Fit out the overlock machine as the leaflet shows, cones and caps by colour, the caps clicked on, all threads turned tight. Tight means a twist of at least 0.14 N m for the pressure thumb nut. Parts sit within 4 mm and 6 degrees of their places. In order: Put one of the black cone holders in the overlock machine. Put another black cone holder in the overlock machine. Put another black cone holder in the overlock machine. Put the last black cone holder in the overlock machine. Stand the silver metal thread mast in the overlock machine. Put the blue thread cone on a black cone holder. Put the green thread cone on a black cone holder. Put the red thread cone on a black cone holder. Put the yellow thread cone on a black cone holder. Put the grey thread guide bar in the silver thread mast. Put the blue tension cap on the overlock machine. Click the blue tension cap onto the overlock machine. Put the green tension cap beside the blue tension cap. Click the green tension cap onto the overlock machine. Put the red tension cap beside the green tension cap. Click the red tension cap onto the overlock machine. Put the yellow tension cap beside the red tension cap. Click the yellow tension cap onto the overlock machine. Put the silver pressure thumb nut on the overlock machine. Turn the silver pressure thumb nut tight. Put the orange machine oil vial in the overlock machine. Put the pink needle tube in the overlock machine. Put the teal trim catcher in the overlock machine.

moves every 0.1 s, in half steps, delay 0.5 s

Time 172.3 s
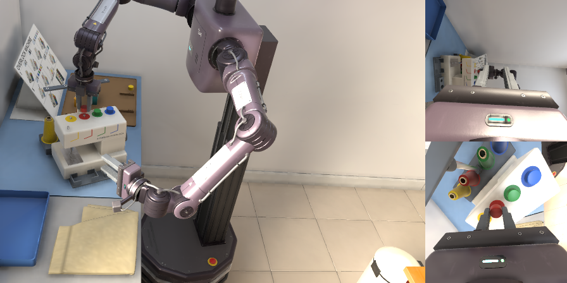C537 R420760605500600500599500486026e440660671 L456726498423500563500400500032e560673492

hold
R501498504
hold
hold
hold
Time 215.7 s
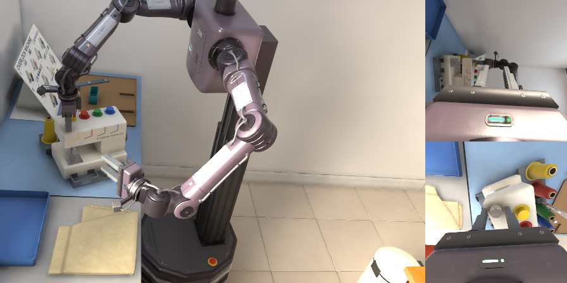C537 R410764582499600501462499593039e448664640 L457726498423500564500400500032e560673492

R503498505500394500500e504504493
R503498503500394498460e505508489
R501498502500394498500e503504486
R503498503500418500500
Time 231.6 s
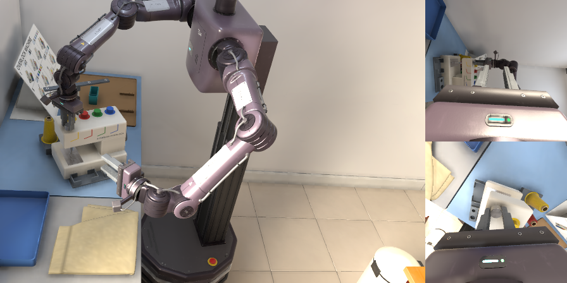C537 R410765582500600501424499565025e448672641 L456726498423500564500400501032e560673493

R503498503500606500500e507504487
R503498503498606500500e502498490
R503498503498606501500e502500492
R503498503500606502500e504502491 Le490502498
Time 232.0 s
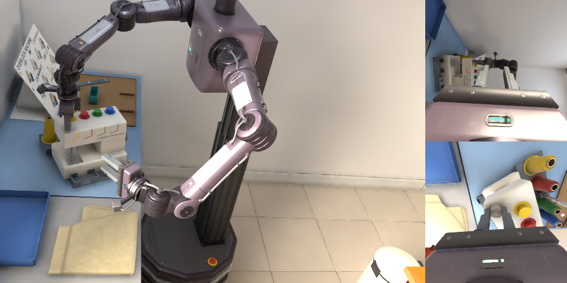C537 R410765582500600501505499600025e448673642 L456726498423500564500400501032e559673492

R504498501500606502500e506504491
R504498501500606502500e506506491
R504498501498606501500e502504492
R504498501498606501500e502502492
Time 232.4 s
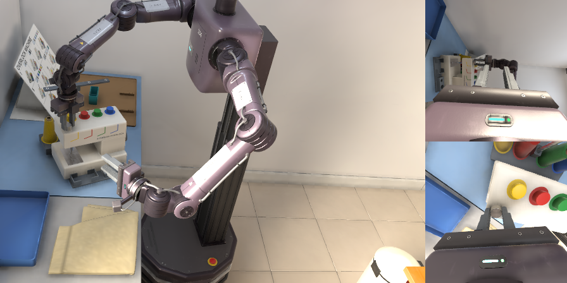C537 R410765582500600501569499573025e448673641 L457726499423500564500400500032e560673493

R502498500498606501500e502500490
R501498502500606502500e506502491
R501498502500606502500e506504493
R501498502500598502500e506502493
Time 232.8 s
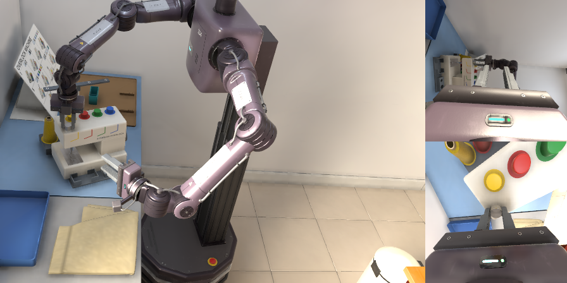C537 R410765582500600501600500490025e448673641 L456726498423500564500400500032e559673492

R501498502500562502500
hold
R505498503
hold
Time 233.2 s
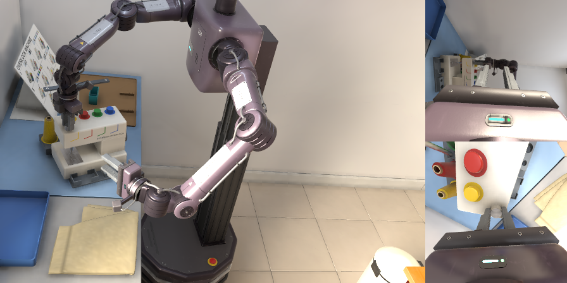C537 R410765582500600501569501428025e448673641 L457726499423500564500400500032e559673492

R505498503498506500500
R505498503498530500500
R505498503500550500500
R505498503500538500500
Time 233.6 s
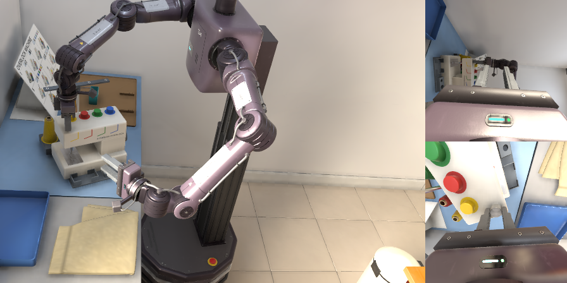C537 R410765581499600501529501404025e448673641 L456726498423500564500400500032e559673492

hold
hold
hold
R503498503498500500515
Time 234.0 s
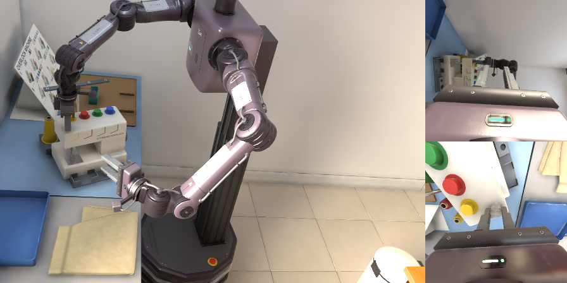C537 R410765582499600501519501402025e447674642 L456726498423500564500400500032e559673492

R503498503498494500500
R503498503500466500500
R503498503500436500500e506486485
R501498502500422500500 Le490504500
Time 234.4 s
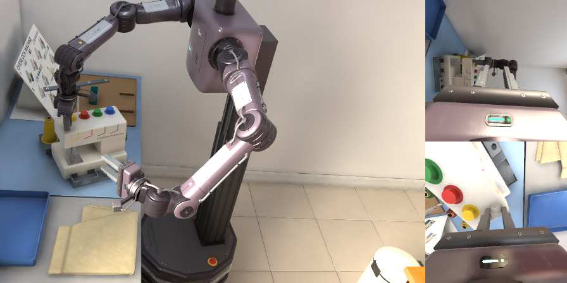C537 R410765582499600501503501400024e448675642 L456726498423500563500400500032e559673492

R501498504500420500460
R503500507500420498500
R501498506500426500500
R503498505500454500500
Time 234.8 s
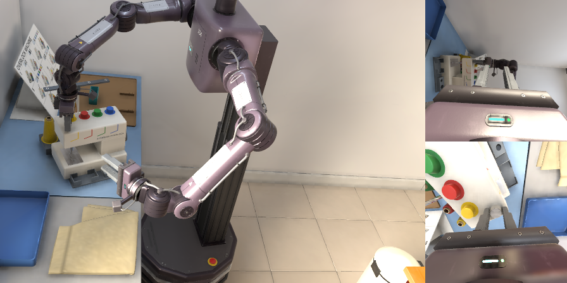C537 R411765581500600501521501402036e448674642 L457726498423500564500400500032e559673492

hold
hold
hold
hold
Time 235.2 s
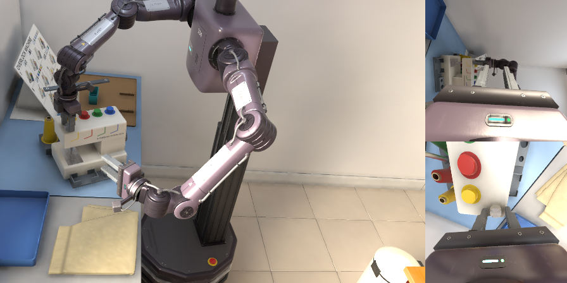C537 R410765581500600501578501437039e448670641 L457726498423500564500400500032e559673492

hold
R503498503500528500500e507502489
R501498504500554500500
R503498505500540500500
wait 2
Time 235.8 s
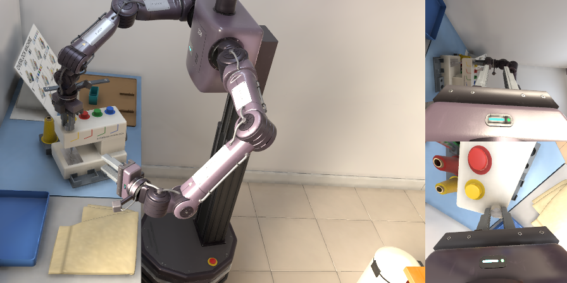C537 R410765581500600501582501442025e448670641 L456726498423500564500400500032e559673492

hold
hold
hold
R505498505
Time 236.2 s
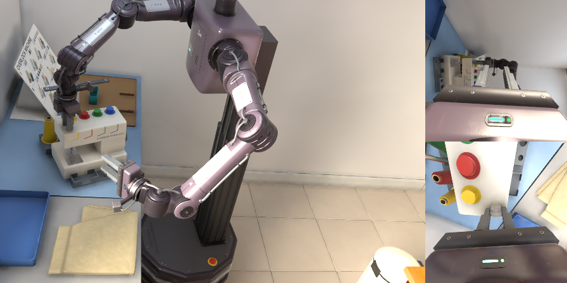C537 R410765581500600501565501424025e448670641 L457726498423500563500400500032e560674493

hold
hold
R505498505500502500513
hold
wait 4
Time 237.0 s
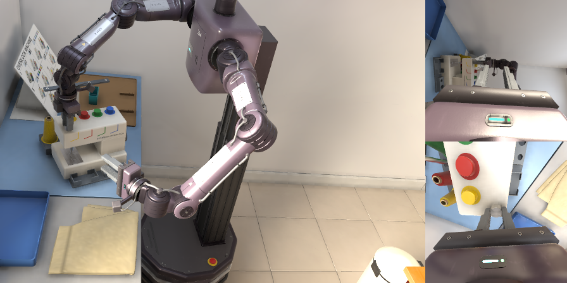C537 R410765581500600501564501423025e448670641 L456726498423500564500400500032e560674493

hold
hold
hold
hold
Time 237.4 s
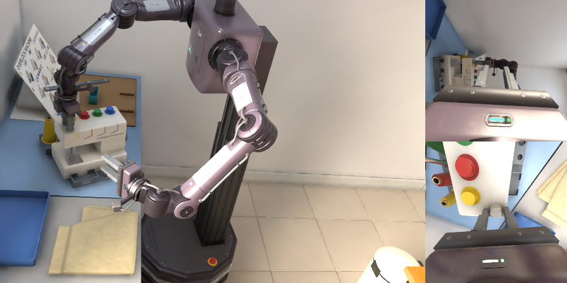C537 R410765581500600501564501423037e448670641 L457726498423500564500400500032e560674493

hold
hold
R501498504500500502462
hold
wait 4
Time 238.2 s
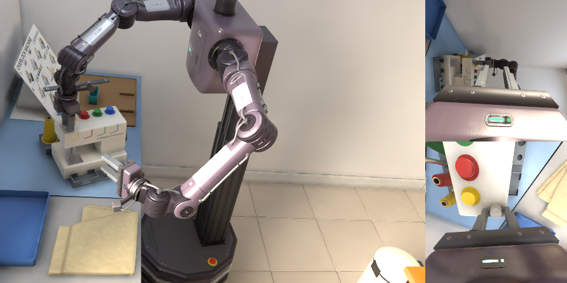C537 R410765582500600501564501423038e448670641 L457726498423500564500400500032e560674493

R503498503500510500500
R503498503500528500500
R503498505498532500500
R503498503498518500500
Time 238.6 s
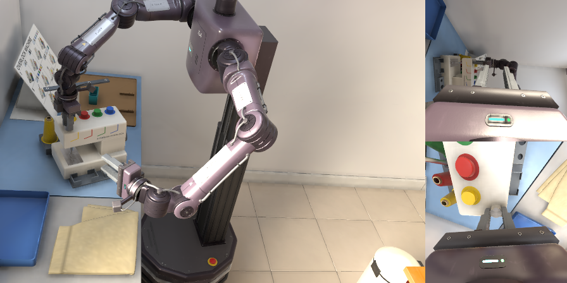C537 R410765581499600501564501423025e448670641 L457726498423500563500400500032e560674493

hold
hold
hold
hold
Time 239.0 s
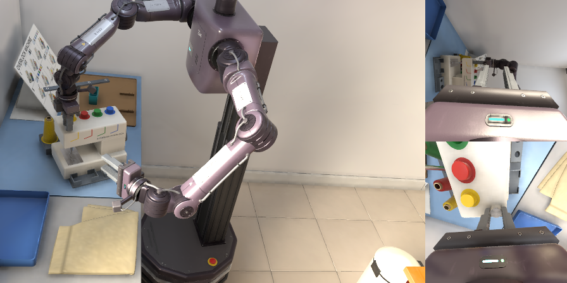C537 R410765581499600501554501416025e448671641 L456726498423500564500400500032e560674493

hold
hold
R503498503500518500500
R503498503500530500500
R505498503500522500500
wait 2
R505498503498502500513
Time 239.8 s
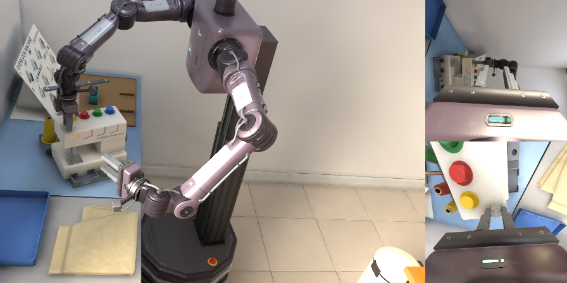C537 R410765581500600501549501413025e448672641 L456726498423500564500400501032e560674493

hold
R505498503500500500500
hold
hold
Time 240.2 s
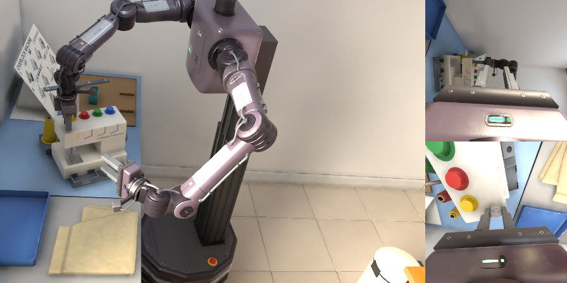C537 R410765582500600501538501407025e448672641 L456726498423500564500400500032e560674493

hold
R501500504
hold
hold
